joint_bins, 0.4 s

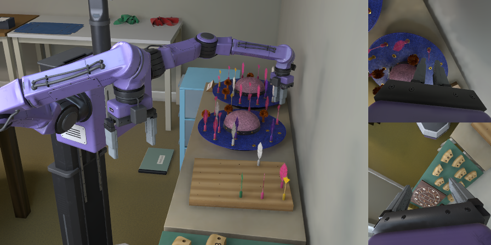R joints 163 65 46 108 73 134 -171, 402 -331 440, 0 0 -100, 39 92 0, 94. L joints 106 77 61 53 -49 -98 -109, 447 694 171, 1 0 -100, 92 -39 1, 22. Torso joints 755. Base. Camera 959 -1064 965, -44 78 -45, 87 49 0

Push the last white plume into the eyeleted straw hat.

128 128 128 128 128 128 128 255 152 144 123 188 120 114 234 86 128 128 128 128
